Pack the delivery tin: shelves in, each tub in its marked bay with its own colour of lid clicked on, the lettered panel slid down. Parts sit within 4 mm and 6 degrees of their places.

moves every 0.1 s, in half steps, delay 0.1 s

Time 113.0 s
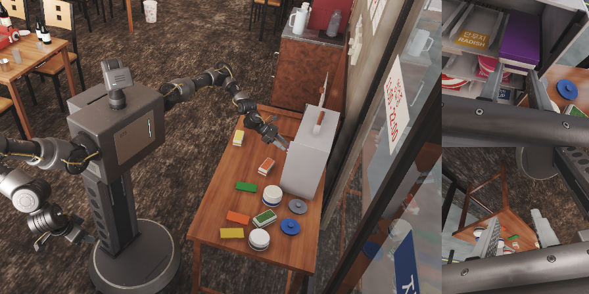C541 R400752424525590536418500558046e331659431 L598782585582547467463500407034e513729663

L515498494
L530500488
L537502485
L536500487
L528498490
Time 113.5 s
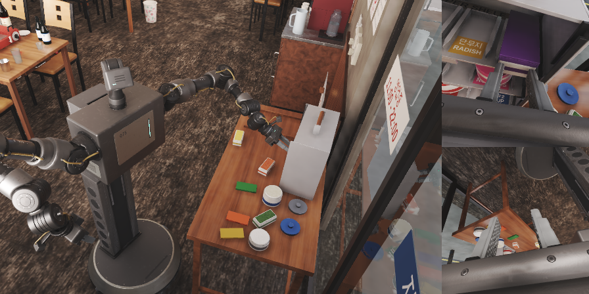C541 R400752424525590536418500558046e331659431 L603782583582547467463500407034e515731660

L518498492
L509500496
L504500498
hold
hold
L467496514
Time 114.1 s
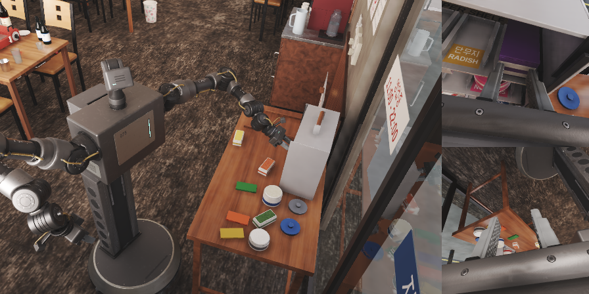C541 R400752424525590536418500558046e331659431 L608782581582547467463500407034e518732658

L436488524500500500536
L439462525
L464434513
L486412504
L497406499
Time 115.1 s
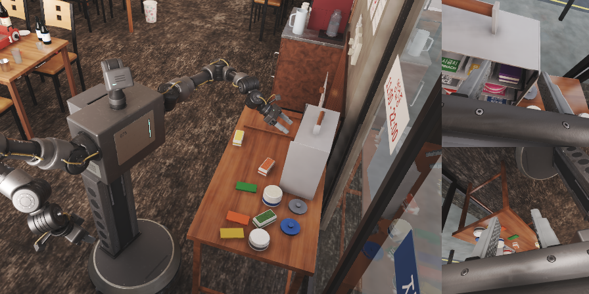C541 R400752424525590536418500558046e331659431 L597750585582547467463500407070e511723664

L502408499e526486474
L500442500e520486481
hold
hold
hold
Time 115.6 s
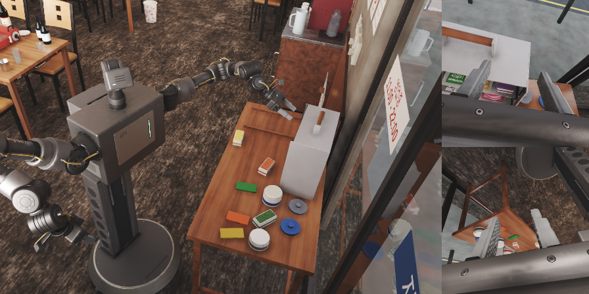C541 R400753424525590536418500558046e331660431 L597732585582547467463500407070e516720660

hold
hold
L499500498
L501500497
hold
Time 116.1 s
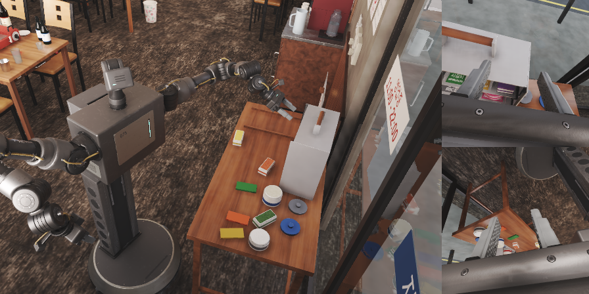C541 R400752424525590536418500558046e331660431 L597732585582547467463500407070e516720660

hold
hold
L499500498
L501500491502502499500
L503500477503504497500
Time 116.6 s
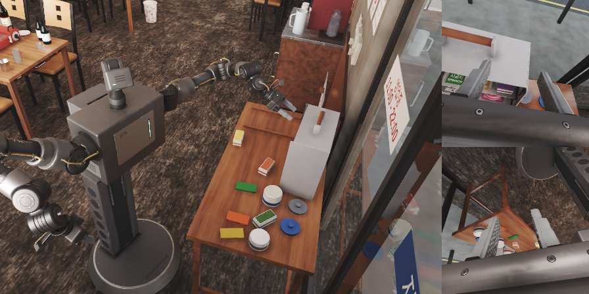C541 R400752424525590536418500558046e331660431 L597733585582547467463500407070e516720660

L507500460504506494500
L508500440507508491500
L508502425507512491500e539518458
L506506406508514488500e545528442
L503514397507514486500e547540435
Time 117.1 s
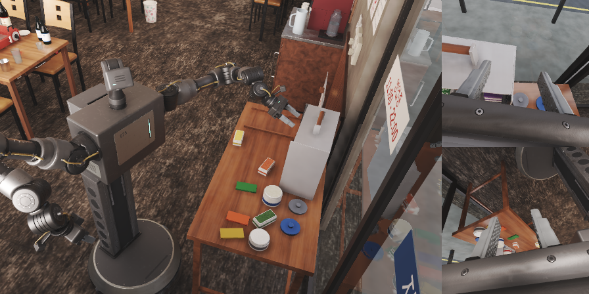C541 R400753424525590536418500558046e330660431 L599733571582544463456507411070e522722653

L497518384505514487500e549544425
L492526378504514488500e547558420
L485532376502512488500e541574411
L476544376499512492500e531588407
L470552382498508494500e518598404
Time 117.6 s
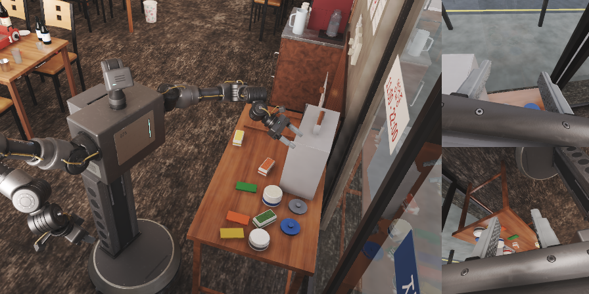C541 R400753424525590536418500558046e331660431 L596739540582536455447516417070e534736633

L464562394497504499500e505610398
L457574403495500504500e487622397
L455582419495496509500e470626402
L452592438497492514500e453626407
L448606453498488520500e434628410
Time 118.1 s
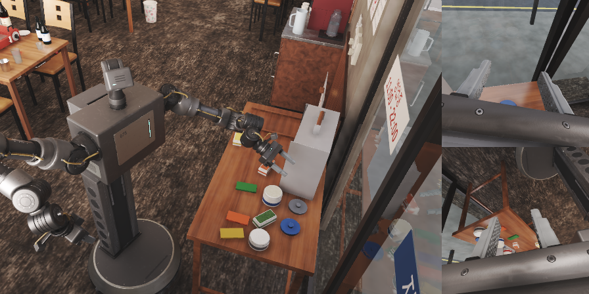C541 R400753424525590536418500558046e331659431 L586758515580537453445511417070e533764607

L443614467501484523500e417622415
L439620484503482529500e406610426
L434626497507482532500e394598434
L428628509508482536500e391588441
L423626517511484537500e389574447
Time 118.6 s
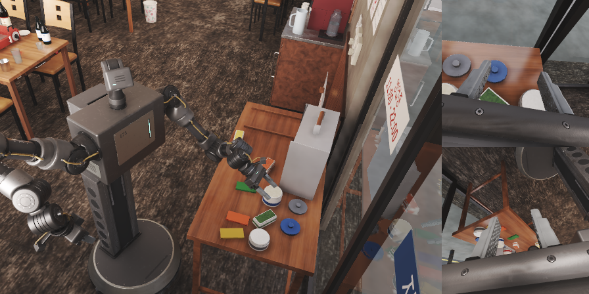C541 R400753424525590536418500558046e331659431 L570789510573558465456502410070e511794586

L420620521512486538500e392560454
L419612525514486538500e397548461
L418602526513488536500e405538464
L424584525513490531500
L431572522512494528500
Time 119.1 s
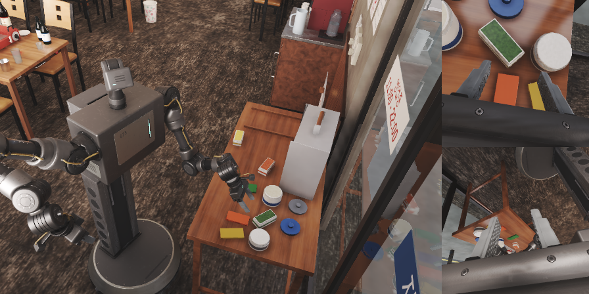C541 R400752424525590536418500558046e331659431 L550818516553582480467499406070e483810575

L443556519509496522500
L458538513505496517500
L475522508
L488510503502498504500
hold
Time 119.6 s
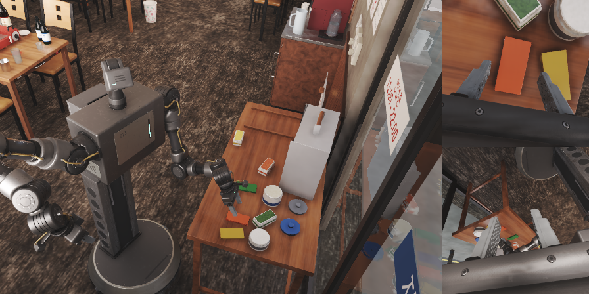C541 R400752424525590536418500558046e331659431 L538829520541590487470499405070e470813571

hold
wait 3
L501498502
hold
hold
hold
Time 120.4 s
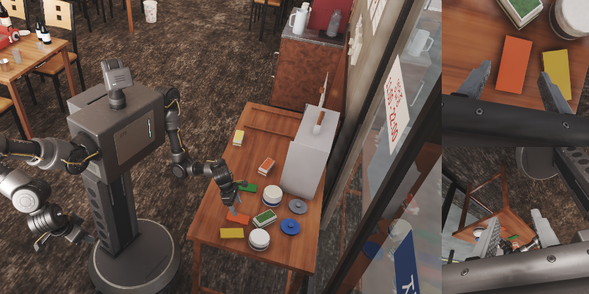C541 R400752424525590536418500558046e331659431 L538829520541591487470500404070e469813571

L506532498
L509562496500502500500
L510570498
L508560499
L504544500
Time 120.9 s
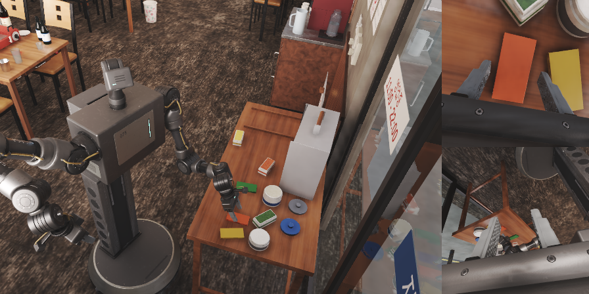C541 R400752424525590536418500558046e331659431 L540840519541591488470500405070e476813580

L500532500
L499516498
hold
hold
L500500500500500500460
L500500500500500500460
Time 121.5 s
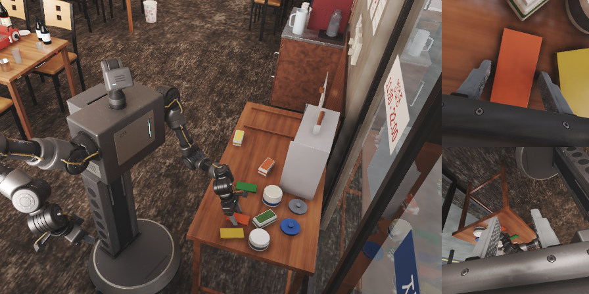C541 R400752424525590536418500558046e331659431 L540846519540591487470500405070e482812588

L501500502500500500460
L500500500500500500460
L500500500500500500460
L500500500500500500490
L501500502500500500490
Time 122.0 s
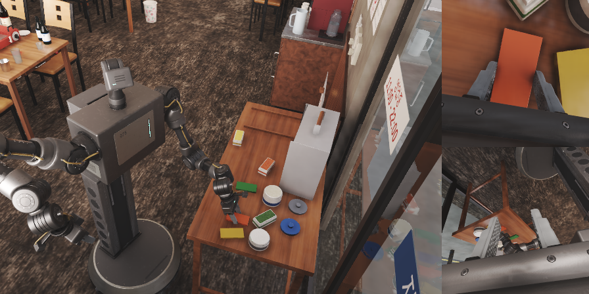C541 R400752424525590536418500558046e331659431 L540846519541591487470500405053e482812588

L500500500500500500490
hold
L500500500
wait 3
L504480509500496500500
L508462525500492500500
L516464554500480500500
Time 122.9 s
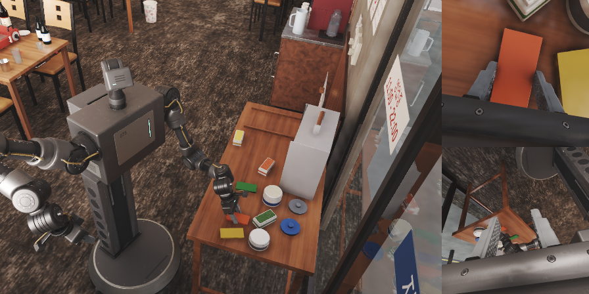C541 R400752424525590536418500558046e331659431 L540846519541591488470500405053e481812587

L525476585500468500500
L532482604500462500500
L534484607502460499500
L534484607502460499500
L533484605502460499500
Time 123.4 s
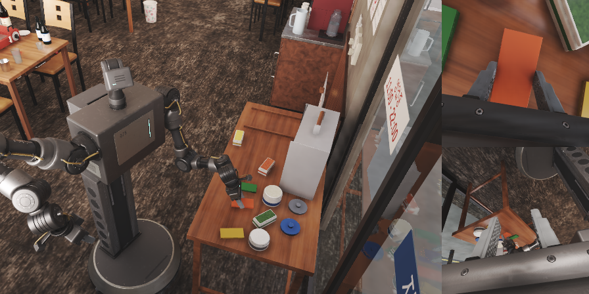C541 R400752424525590536418500558046e331659431 L547838540542591498496499400053e473815587

L533486605500460500500
L533484605500460500500
L532484604500462500500
L531484606502462499500
L531484604502462499500
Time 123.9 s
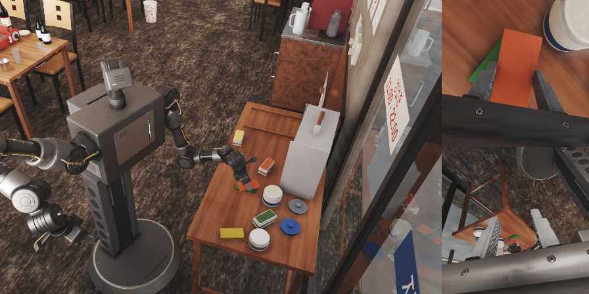C541 R400752424525590536418500558046e331659431 L556834568540591513531499405053e474814593

L531484604502460499500
L532484604500460500500
L532484604500460500500
L530486602501462502500
L530484602502462499500
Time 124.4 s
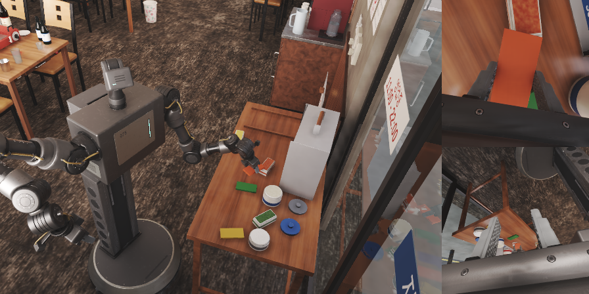C541 R400752424525590536418500558046e331659431 L564830594533591526562499422053e481812601

L530484602502462499500
L527484597502464499500
L517490562500476500500
hold
hold
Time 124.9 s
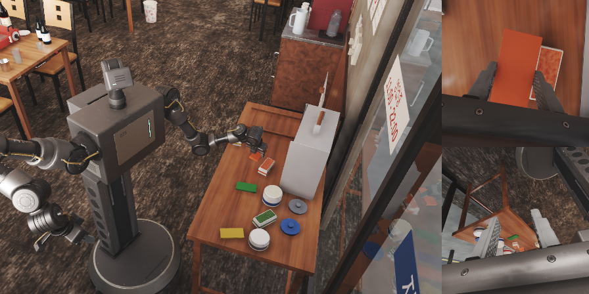C541 R400752424525590536418500558046e331659431 L572827618524591535583500443053e490807610

hold
hold
L521512483500500494500
L544524464499502487500
L552528454499502483500
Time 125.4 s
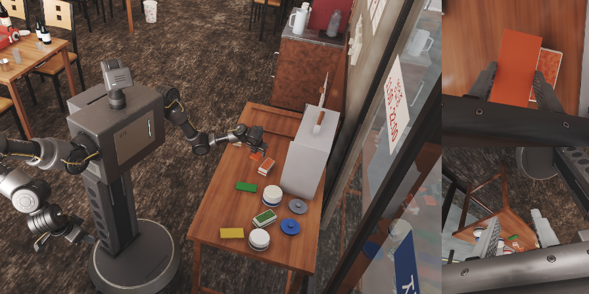C541 R400752424525590536418500558046e331659431 L573827617525590535584499445053e491806611

L551528455498502484500
L538528471
L524526490498500494500
L518518501
L517508504500500500500
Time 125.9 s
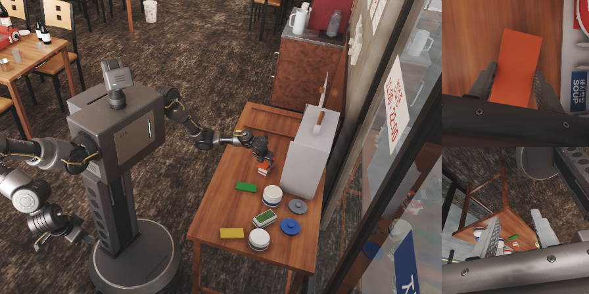C541 R400753424525590536418500558046e331659431 L584834609534588534583490445053e496802617

L514502503500500506500
L506506500501500513500
L502512499502500514500
L500514500502500514500
L500510500500500511500
